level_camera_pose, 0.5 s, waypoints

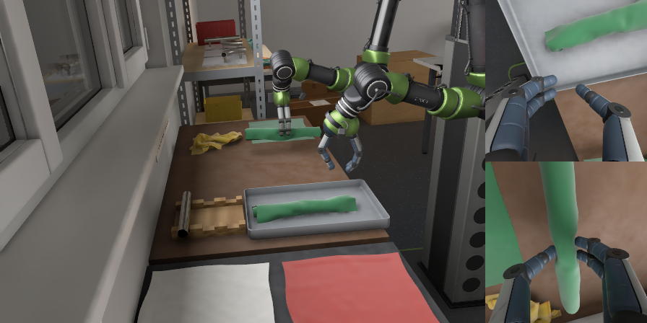R 109 491 1417, 1 99 -17, 6 -17 -98, 25, tips 0 -21 146, 12 21 147, -12 21 147. L 229 472 1048, 0 100 0, -96 0 28, 28, tips 0 23 145, 12 -22 147, -12 -22 147. Base. Camera 1370, -3 39 92, 100 7 0
R527623604501599483506483402025t500500500i500500500m500500500 L557618512500600500404500528028t500500500i500500500m500500500 B500500500

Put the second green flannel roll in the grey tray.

R527623604501599483506483402010t500517494i500487496m500486495 Li500501500 B500505500
